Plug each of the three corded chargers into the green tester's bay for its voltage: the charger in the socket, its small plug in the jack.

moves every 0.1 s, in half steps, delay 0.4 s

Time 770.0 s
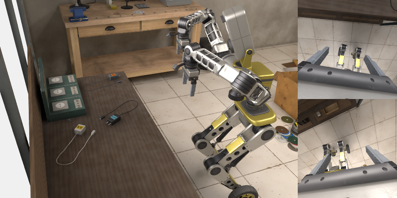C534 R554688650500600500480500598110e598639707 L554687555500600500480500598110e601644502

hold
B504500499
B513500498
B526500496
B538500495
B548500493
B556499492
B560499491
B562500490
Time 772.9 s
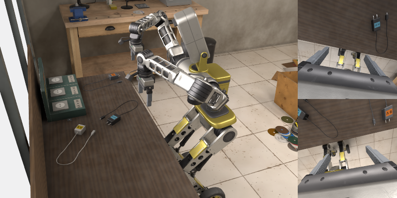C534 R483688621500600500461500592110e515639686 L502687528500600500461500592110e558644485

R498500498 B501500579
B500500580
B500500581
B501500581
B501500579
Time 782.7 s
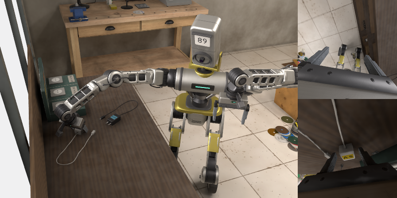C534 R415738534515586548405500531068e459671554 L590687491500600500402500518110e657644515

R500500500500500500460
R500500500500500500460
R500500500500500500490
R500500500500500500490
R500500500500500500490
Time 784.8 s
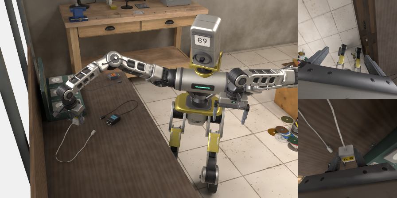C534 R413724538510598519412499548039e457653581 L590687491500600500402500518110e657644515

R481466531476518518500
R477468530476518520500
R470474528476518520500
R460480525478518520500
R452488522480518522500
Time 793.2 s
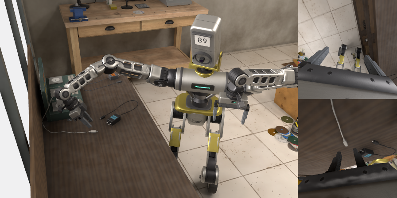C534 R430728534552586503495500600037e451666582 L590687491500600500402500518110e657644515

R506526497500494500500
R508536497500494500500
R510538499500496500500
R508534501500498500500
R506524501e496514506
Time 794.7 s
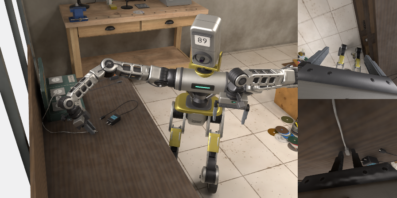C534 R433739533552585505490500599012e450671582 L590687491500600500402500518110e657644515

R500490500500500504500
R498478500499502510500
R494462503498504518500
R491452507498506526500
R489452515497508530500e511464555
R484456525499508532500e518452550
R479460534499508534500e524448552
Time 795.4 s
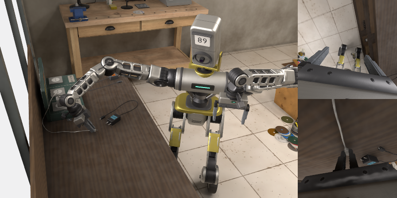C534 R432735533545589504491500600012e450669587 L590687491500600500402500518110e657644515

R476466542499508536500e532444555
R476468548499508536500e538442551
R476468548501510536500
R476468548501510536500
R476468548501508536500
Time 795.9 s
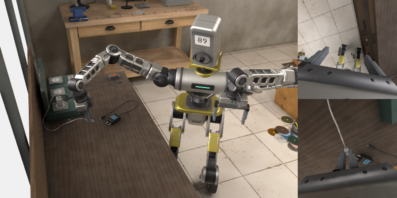C534 R428723541515599501499500600011e456656602 L590687491500600500402500518110e657644515

R474468548503508536500
R476472550503508534500
R476480552503508534500e533486541
R475488554505510537500e522506548
R473494556505510537500e516512546
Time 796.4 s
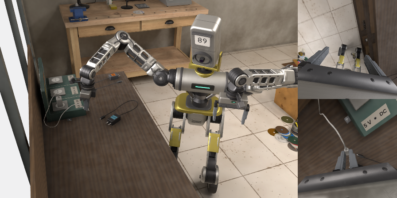C534 R422715553483599501507500600011e466645611 L590687491500600500402500518110e657644515

R473496556507508535500e514516543
R475502554507508535500e509522541
R474508552507510535500e503530536
R472516542507510537500e492532523
R473524532509508537500e484522503
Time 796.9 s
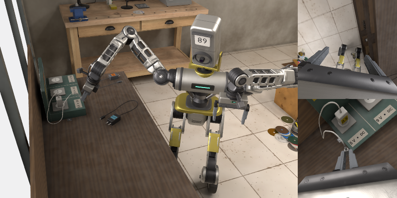C534 R415711568451587508516500599011e474641623 L590687491500600500402500518110e657644515

R474526520509508533500
R475526512508508529500
R482520504506506523500
R490512503503502516500
R496506502501500508500
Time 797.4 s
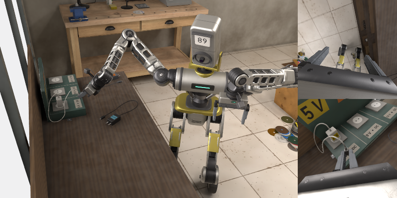C534 R407716580425563520525499597011e472649629 L590687491500600500402500518110e657644515

hold
hold
hold
R498506500
R498514500500502502500
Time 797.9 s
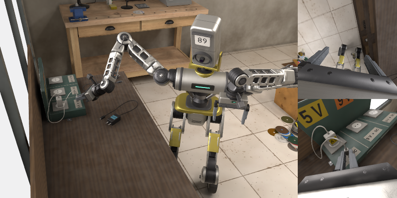C534 R404720581418552523527500596011e468651626 L590687491500600500402500518110e657644515

R500520500
R500518502
R500516502
R500518500
R500520500500500498500
R500522500498500496500
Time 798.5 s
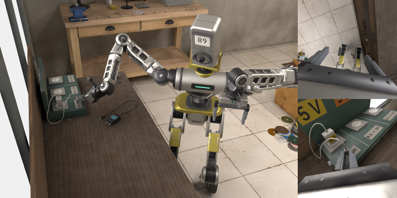C534 R404723581418552524528500596011e466653624 L590687491500600500402500518110e657644515

R500522500
R500522500499500492500
R500520500
R500520500
R500522500
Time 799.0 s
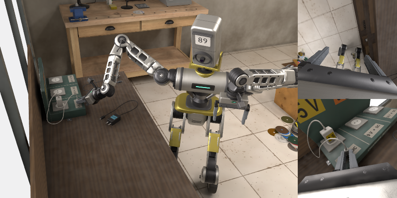C534 R404726581417551524528501596011e465654623 L590687491500600500402500518110e657644515

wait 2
R500510500
R500498500499498494522
R500496500
hold
R502498498
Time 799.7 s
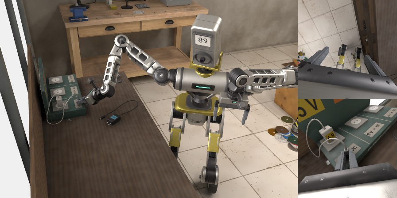C534 R404726581418551524528501596011e465654623 L591687491500600500402500518110e657644515

hold
hold
hold
hold
hold
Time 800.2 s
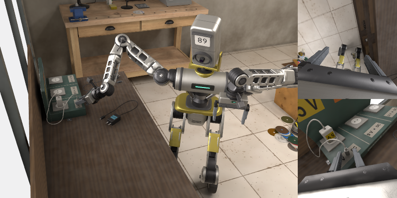C534 R404725581419553523528501596033e466654624 L590687491500600500402500518110e657644515

R506496499
R516488495
R533478491
R545470488
R549468486
R549470488
R537476491
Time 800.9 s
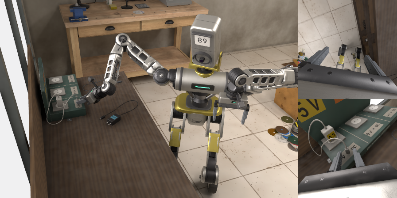C534 R408723580419553523528501596033e467653625 L590687491500600500402500518110e657644515

R521486494
R508494497
hold
hold
hold
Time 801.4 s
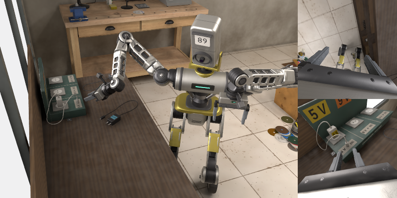C534 R419716577419553523528501596033e470650627 L590687491500600500402500518110e657644515

B500500495
B500500482
B500500465
R500500502 L498500500 B500500450
R500500504 B500500442
L498500500 B500500442
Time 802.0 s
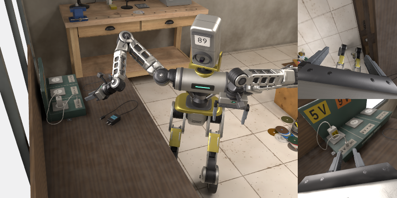C534 R419715579419553524529501596033e470650629 L589687491500600500402500519110e656644513

B500500450
B500500463
R500500498 L502500500 B500500480
hold
R500500496 L502500500
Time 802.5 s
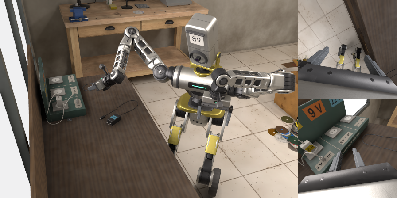C534 R419715608424553538545501589033e479650647 L571687491500600500407500536110e641644501

hold
hold
R500500500500500500503
R502502504498498496500
R503502510495494492508
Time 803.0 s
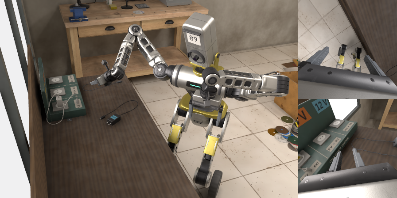C534 R421715618427553543552501586033e482650654 L564687492500600500410500543110e635644497

R504502520491490485500
R508506527490486479509e563500541
R509506533488482475500e572522554
R509506535486482471509e568540556
R511506535487482469500e558550551
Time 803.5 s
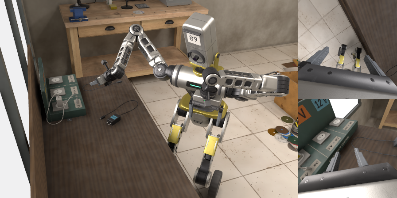C534 R421716620429558540549501587044e488649657 L564687492500600500410500543110e635644497

R511506535489480469505e546564546
R513506537491480469500e533580541
R513508537493480467500e517580532
R513506537493480467500e507556517
R513504537495480467500e499542510
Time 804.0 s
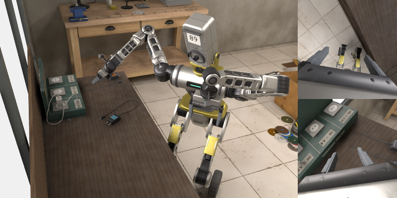C534 R424717628440577522536501593062e503656668 L564687492500600500410500543110e635644497

R515502539497480468500e492536505
R515504539497480468500e486516499
R515504539499480468500
R515502539501480468500
R515502541501480468500
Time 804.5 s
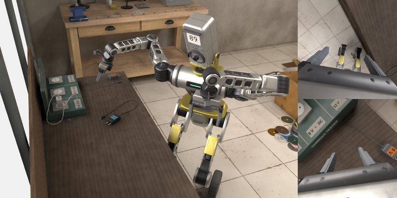C534 R427719639463593505518501598067e507674676 L564687492500600500410500543110e635644497

R515502541503480468500e473476488
R517500542505482466500e471474486
R514500543505482466500e467480483
R514500543505480468500e467480481
R514500543507480468500e468464475
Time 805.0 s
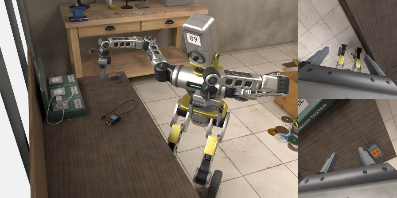C534 R432720651496600499497501600067e501673674 L564687492500600500410500543110e635644497

R514498543509480469500e466454469
R514498543509480469500e463456465
R512500543508482471500e461462463
R511502539510482471500e457468460
R509510531512480471500e454476456
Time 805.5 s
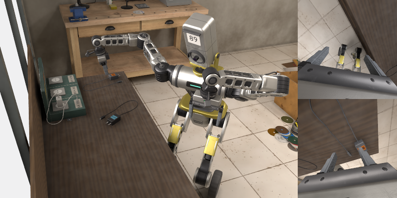C534 R436720662524597505480500598067e494667669 L564687492500600500410500543110e635644497

R508516523514480471500e452484454
R505520512514482473500e455494458
R503522506512484477500e459502464
R504518504509488483500e472506476
R502512502507492491500
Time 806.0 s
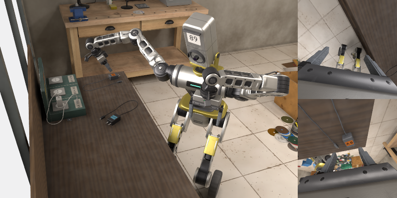C534 R440721673551583522461500592067e480657656 L564687492500600500410500543110e635644497

R500506500502496496500
R500500500
hold
R500500500
R500502500
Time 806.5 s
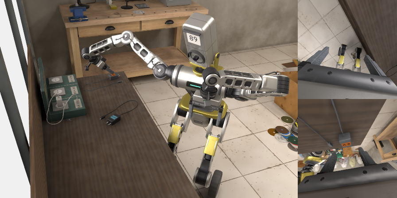C534 R441725675561571535450500587067e473658650 L564687492500600500410500543110e635644497

R504510502
R508520503
R512532505
R515542507
R515542509
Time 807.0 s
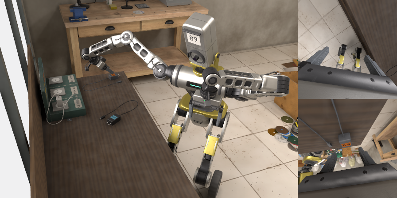C534 R441726675561571535450500587067e473658651 L564687492500600500410500543110e635644497

R511536507
R510526505
R506516504
R502508502
hold
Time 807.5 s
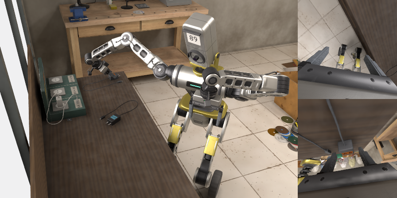C534 R445736677561571535450500587067e473661652 L564687492500600500410500543110e635644497

hold
R500500500500500500460
R500500500500500500460
R500500500500500500460
R500500500500500500461
hold
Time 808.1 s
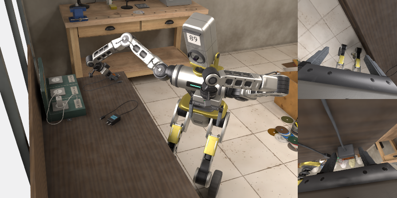C534 R445739677561571535450500587067e473662652 L564687492500600500410500543110e635644497

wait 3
R500490500500500502500
R498478498498502504500
R495460494493502509500
R485450483491502515500
R469450465488502521500
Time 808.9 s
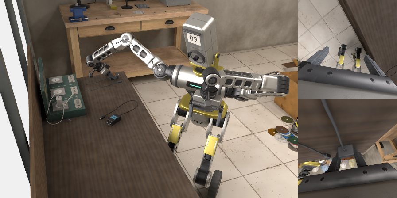C534 R445738677561571535450500587039e473661652 L564687492500600500410500543110e635644497

R454456446486504527500
R442466431484504529500
R434472422483504531500
R429474418481504533500
R429472418481504533500
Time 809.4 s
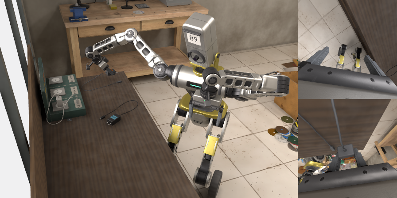C534 R439726670548584526452500588039e480654654 L564687492500600500410500543110e635644497

R429472418483504533500e491496489
R429472418483504533500
R429474416483504533500
R429476418485504533500
R427482416485504533500
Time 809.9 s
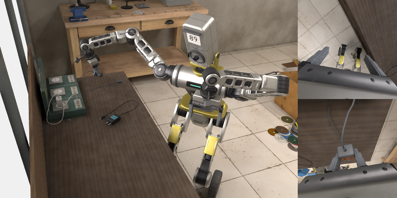C534 R421719650524596512455500589039e479654654 L564687492500600500410500543110e635644497

R427488416483504535500
R425492415483504535500e479512484
R425490415485504535500e478508478
R425486415485504535500
R427484418485504535500
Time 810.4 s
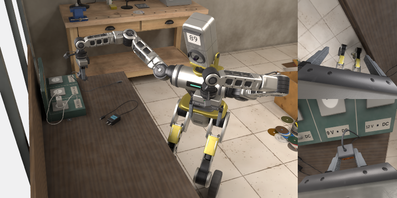C534 R401712626493600497459500591039e474656650 L564687492500600500410500543110e635644497

R431484432487504535500
R438490451487504533500
R449500484487502531500
R461514515490502529500
R471518534490502525500
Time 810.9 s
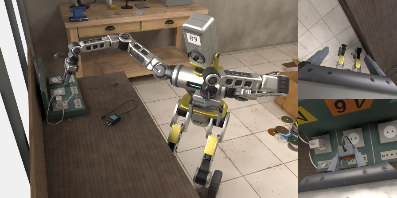C534 R379708602458589484463500593039e466661643 L564687492500600500410500543110e635644497

R479518538492502521500
R487516531495502514500
R492510521497502508500
hold
hold
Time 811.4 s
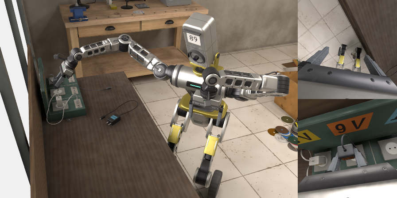C534 R368711605437573476465500594039e468663648 L564687492500600500410500543110e635644497

R500500500
hold
R500502500500500502500
R500508502
R502516502
R500522500
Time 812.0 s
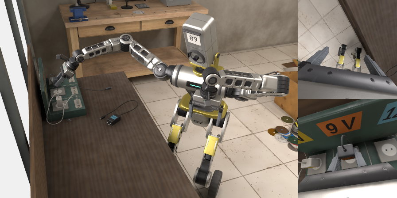C534 R367713608434571476466500594039e469664649 L564687492500600500410500543110e635644497

R500524502
R500522502502500502500
R500522500
R500528500502500498500
R500536500
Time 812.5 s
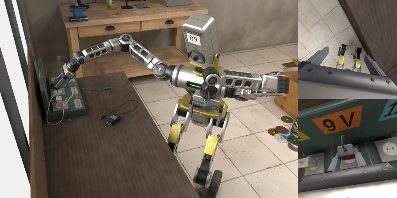C534 R367717608433570476466500594039e469665649 L564687492500600500410500543110e635644497

R500534500500500496500
R500544500502500494500
R498552500
R498554500505500492500
R498556500
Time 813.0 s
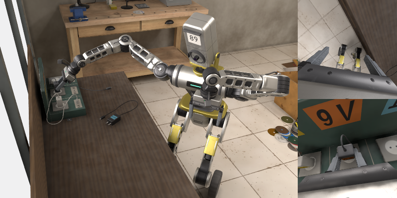C534 R367720608432569476466500594039e469665649 L564687492500600500410500543110e635644497

R498560500505500490500
R498562500
R498564500
hold
hold
R498540500
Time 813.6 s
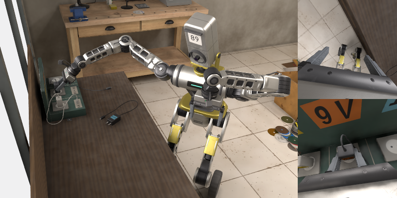C534 R367721608432569475466500594039e468666649 L565687492499600500410499543110e635644497

R498520500505500490523
R500514500
R498502498
hold
hold
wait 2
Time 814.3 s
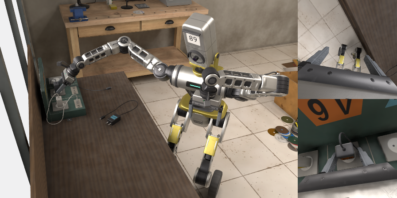C534 R367723608435572477466500594062e468666648 L564687492500600500410500543110e635644497

R508492503
R515484507
R529468512
R541456515500500498493
R553454518502498494500
R556462521503496490481
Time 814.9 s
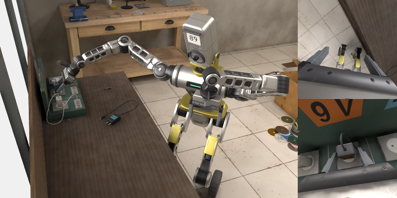C534 R368722608435572477466499594062e468665649 L564687492500600500410500543110e635644497

R560478525505496482500
R562496527510494475495
R564504527513492469500
R564506529515492465500
R566506530515492465500
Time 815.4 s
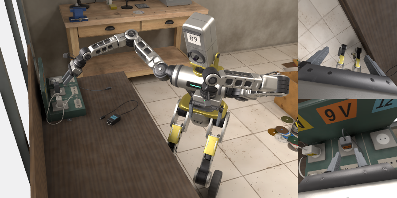C534 R381711613439576477465499593041e480656656 L564687492500600500410500543110e635644497

R566506532515492465500
R566508532515492465500e507482493
R564510531517494467500
R564514531517494467500
R564518531517492467500
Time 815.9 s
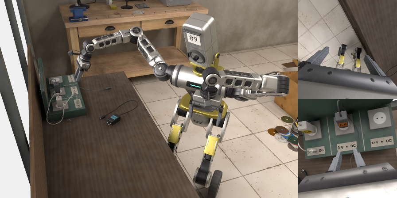C534 R400712621466593485458500591036e485653658 L564687492500600500410500543110e635644497

R564520531519492467500
R564520529519492467500
R562520531519492467500
R560520531519494469500
R554524529521494470500
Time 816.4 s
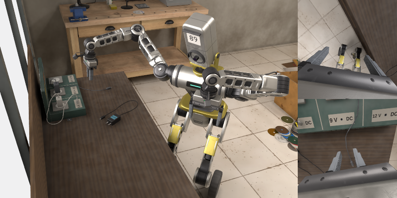C534 R418715630498600499451500587036e486649656 L564687492500600500410500543110e635644497

R544526524521492470500
R531532517518492471500
R519532510516494475500
R510526505514496481500
R502516502509498489500
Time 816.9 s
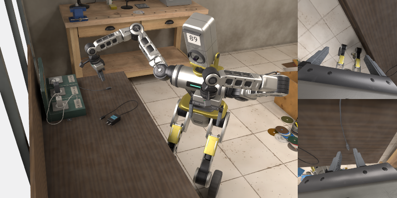C534 R434721638527595518445500584036e483648652 L564687492500600500410500543110e635644497

R500508500
R500502500
hold
hold
R502514502500502500500
